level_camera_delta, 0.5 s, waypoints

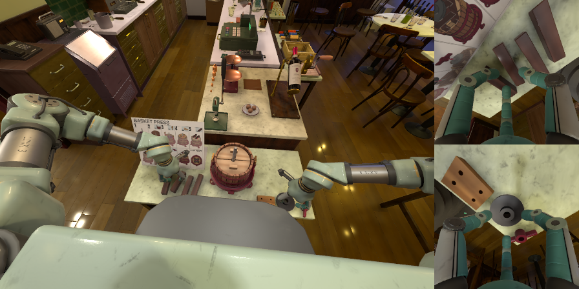R 310 674 201, 0 100 0, 98 0 22, 59, tips 0 -37 146, 33 19 146, -32 19 146. L -199 670 299, 1 100 0, 92 -1 -38, 37, tips 0 33 147, 20 -11 147, -20 -12 147. Base. Head 5 54. Camera 1388, 0 81 58, 100 0 0

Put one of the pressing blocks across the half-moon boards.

R500500500500500500501t500500500i499500500m500500500 L502512500500500500501t500503500i500500500m500500500 B500500500
